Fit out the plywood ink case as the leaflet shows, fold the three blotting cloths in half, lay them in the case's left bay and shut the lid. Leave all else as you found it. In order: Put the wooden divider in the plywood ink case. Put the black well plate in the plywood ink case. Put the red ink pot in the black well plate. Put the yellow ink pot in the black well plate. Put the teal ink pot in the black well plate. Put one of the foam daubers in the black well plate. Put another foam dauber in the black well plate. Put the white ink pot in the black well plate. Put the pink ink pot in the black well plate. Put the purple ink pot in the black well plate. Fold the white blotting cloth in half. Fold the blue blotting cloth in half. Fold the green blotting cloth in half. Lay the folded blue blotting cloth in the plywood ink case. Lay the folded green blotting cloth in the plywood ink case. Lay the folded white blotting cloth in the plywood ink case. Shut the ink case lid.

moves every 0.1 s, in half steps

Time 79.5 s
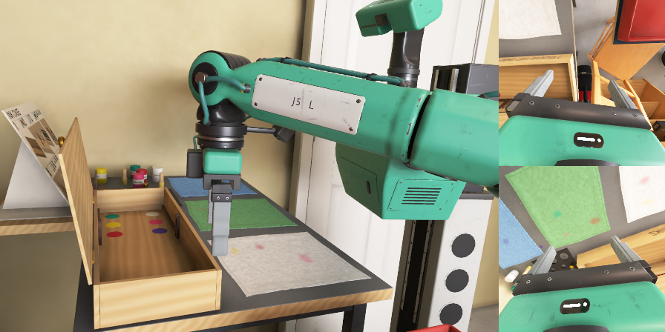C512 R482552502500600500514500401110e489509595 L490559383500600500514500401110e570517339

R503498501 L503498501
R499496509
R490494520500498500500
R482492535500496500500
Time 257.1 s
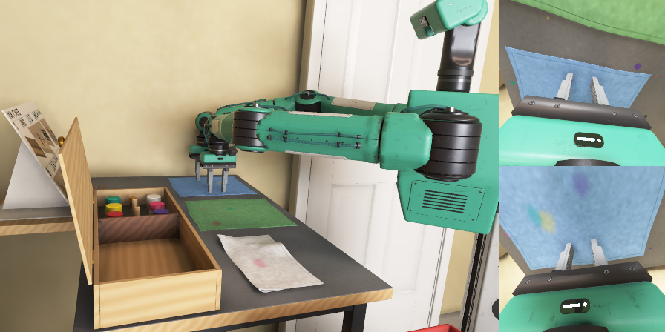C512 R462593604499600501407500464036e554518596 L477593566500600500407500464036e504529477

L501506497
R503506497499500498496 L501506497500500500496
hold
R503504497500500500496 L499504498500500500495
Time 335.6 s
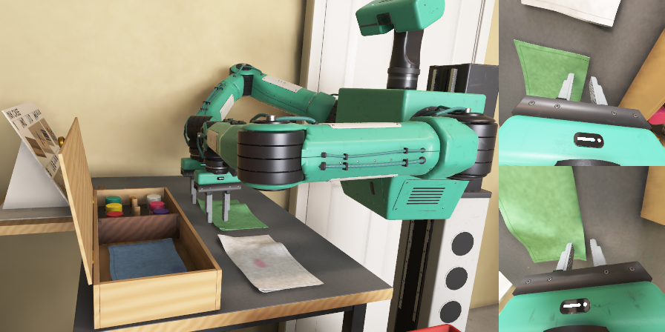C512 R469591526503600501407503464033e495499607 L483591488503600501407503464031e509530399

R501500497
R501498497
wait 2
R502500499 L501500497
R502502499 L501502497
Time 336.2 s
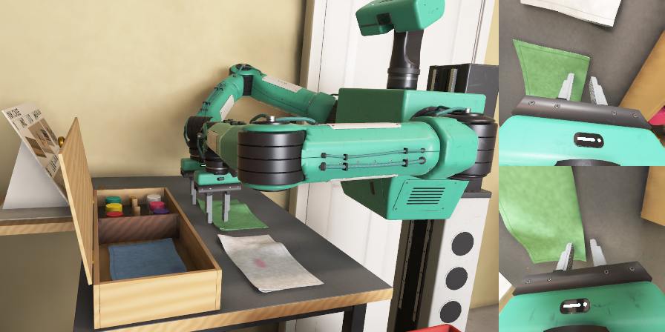C512 R469591526503600501407503464033e495499607 L483591488503600501407503464031e509530399

R502504499 L504504499
R502504499 L504504499
R504504499 L502504499
R504502499 L502504499
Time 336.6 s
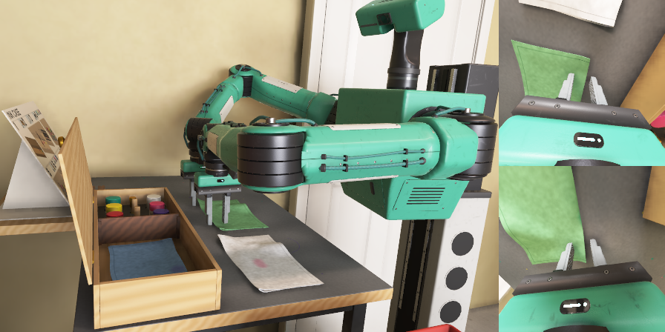C512 R469592526503600501407503464033e494499607 L483592488503600501407503464031e509531399

R504502499 L504504499
R502502499 L503504497
L501502497
hold
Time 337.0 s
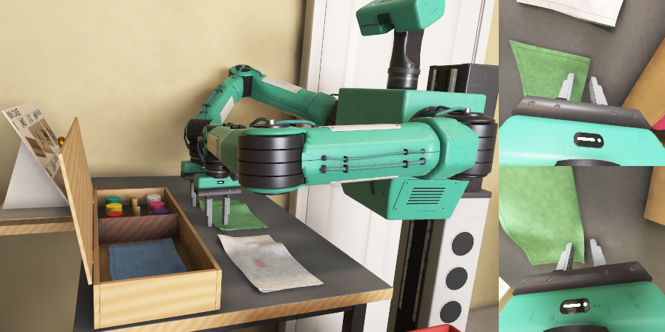C512 R469593526503600501407503464033e494500607 L483593488503600501407503464031e509531398

hold
R501502497 L502502499
hold
R502502499
R502504499 L501504497
hold
R504502499500500500495 L502504499500500500497
L504504499
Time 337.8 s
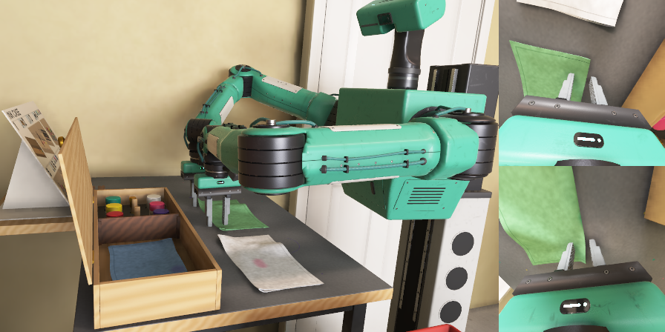C512 R469593527503600501407503464028e494500607 L483593488503600501407503464030e509531399

R504504499500500500496 L506504500500500500494
R506502500
R506504500500500500496 L504502501500500500496
R506502500 L506504500
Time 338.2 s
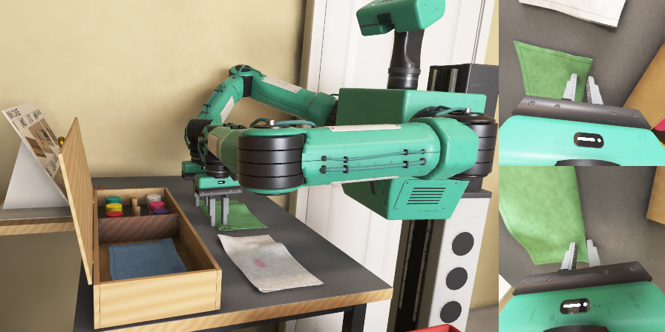C512 R470593527503600502407503464020e494500607 L484593488504600501407504464020e509531399

R506502500500500500496 L506504500500500500496
hold
R507504502500500500496 L509502501500500500496
hold
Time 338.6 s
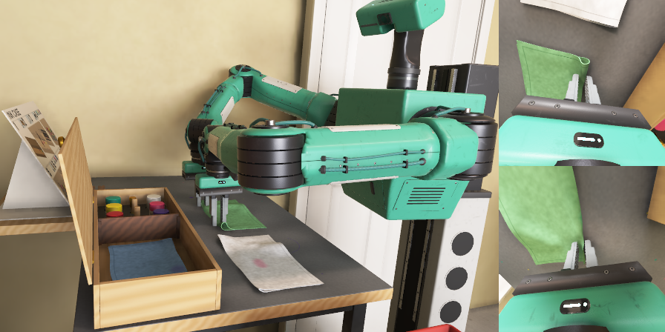C512 R470593527503600501407503464014e494500607 L484593488504600501407504464014e509531399

R509502503500500500493 L511504501500502500493
R511502503500500500493 L511504503500502500493
R509504503 L511504501
hold
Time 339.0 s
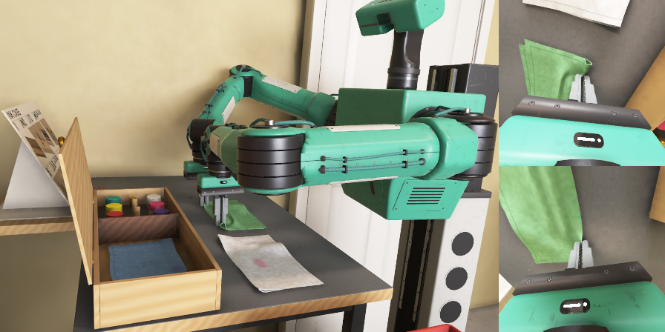C512 R471593527503600501407503464004e495500608 L485593488503600501407503465005e509531399

hold
hold
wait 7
R504496501 L508496499
R504490501 L508490499499498498500
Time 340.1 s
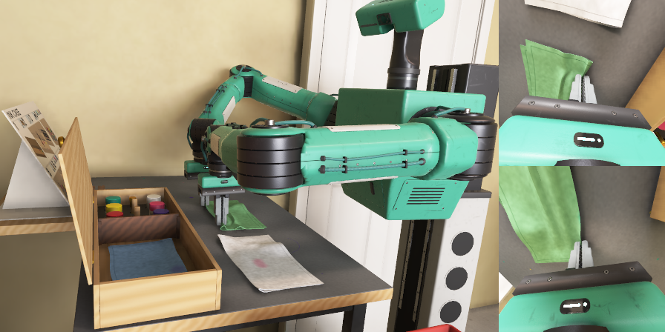C512 R471592527503600501407503464003e495500608 L486593489503600501407504465004e509531399

R504482501502500499495 L506482500499498498495
R504474501 L506472500
R506460500 L509458501498500501500
R509446501 L511448501499500503500
